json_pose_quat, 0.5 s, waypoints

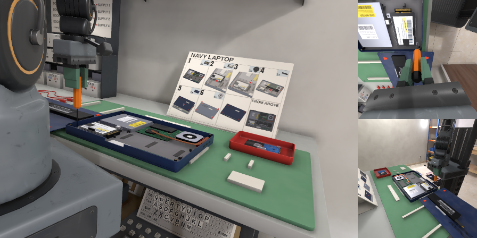R 325 272 150, 0 0 -100, -94 -35 0, 18. Base. Camera -6 -317 257, 78 57 -27, 62 -78 12
{"arm": {"position": [0.325, 0.272, 0.150], "rotation": [0.000, -0.821, 0.570, -0.002], "gripper": 0.018}, "base": [0.000, 0.000, 0.000]}

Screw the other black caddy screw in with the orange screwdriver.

{"arm": {"position": [0.329, 0.271, 0.147], "rotation": [0.002, -0.349, 0.937, 0.000], "gripper": 0.008}}
